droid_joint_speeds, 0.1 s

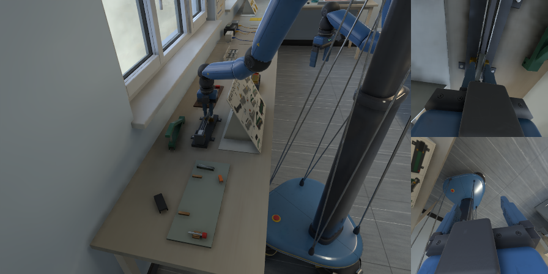R joints 8 -26 137 0 -111 -8, 260 -240 1010, 0 0 -100, 0 -100 0, 94. L joints 6 17 55 0 -72 124, 512 261 806, 0 0 -100, 77 64 0, 21. Torso joints 833. Base. Camera -397 892 1501, 66 -44 -61, -59 -81 -6

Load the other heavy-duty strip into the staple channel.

[0.01, -0.01, 0.00, 0.00, 0.00, -0.01, 0.00, 0.02, -0.13, 0.43, 0.00, -0.30, -0.02, 0.71, 0.000, 0.000, 0.000, 0.00]
